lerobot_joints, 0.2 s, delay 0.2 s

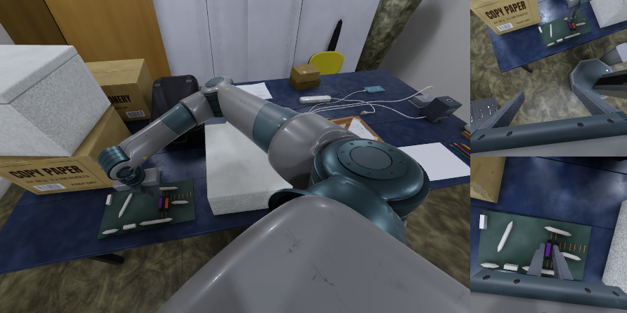R joints 77 20 -99 107 -113 86 -57, 543 -43 827, 12 -9 -99, -55 -84 1, 20. L joints 106 95 -81 136 108 -90 -1, 373 416 1113, 21 -22 -95, -71 -70 0, 128. Torso joints 730. Base. Head -45 52. Camera 108 -50 1448, 44 -44 -78, -70 -71 0
{"right_j1.pos": 76.8, "right_j2.pos": 19.7, "right_j3.pos": -98.9, "right_j4.pos": 106.7, "right_j5.pos": -113.0, "right_j6.pos": 85.9, "right_j7.pos": -56.9, "right_grip.pos": 16, "left_j1.pos": 105.8, "left_j2.pos": 94.6, "left_j3.pos": -80.9, "left_j4.pos": 136.4, "left_j5.pos": 107.9, "left_j6.pos": -90.2, "left_j7.pos": -0.9, "left_grip.pos": 100, "t1.pos": 729.7, "forward.pos": 0.0, "left.pos": 0.0, "turn_left.pos": 0.0, "pan.pos": -44.6, "tilt.pos": 51.6}

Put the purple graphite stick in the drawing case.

{"right_j1.pos": 76.3, "right_j2.pos": 19.6, "right_j3.pos": -99.1, "right_j4.pos": 106.3, "right_j5.pos": -113.9, "right_j6.pos": 85.3, "right_j7.pos": -57.1, "right_grip.pos": 16, "left_j1.pos": 105.8, "left_j2.pos": 94.6, "left_j3.pos": -80.9, "left_j4.pos": 136.4, "left_j5.pos": 107.9, "left_j6.pos": -90.2, "left_j7.pos": -0.9, "left_grip.pos": 100, "t1.pos": 729.7, "forward.pos": 0.1, "left.pos": 0.0, "turn_left.pos": 0.0, "pan.pos": -44.5, "tilt.pos": 51.5}
